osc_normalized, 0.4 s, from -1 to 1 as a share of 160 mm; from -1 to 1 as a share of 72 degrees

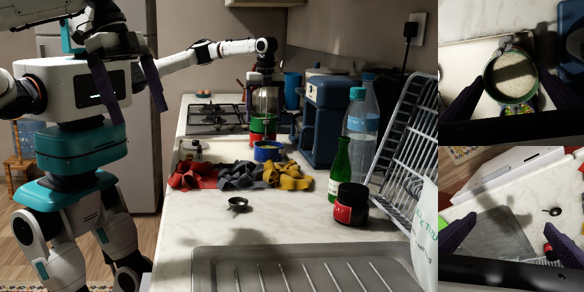R 508 -240 270, 38 0 -93, 0 100 0, 128. L 480 457 119, 0 0 -100, 83 55 0, 101. Base. Camera 1061 -867 446, -48 83 -29, 86 50 0

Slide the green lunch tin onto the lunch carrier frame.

[0.000, 0.000, 0.000, 0.000, 0.000, 0.000, -1.00, -0.004, 0.000, -0.064, 0.000, 0.000, 0.000, -0.42, 0.000, 0.000, 0.000]
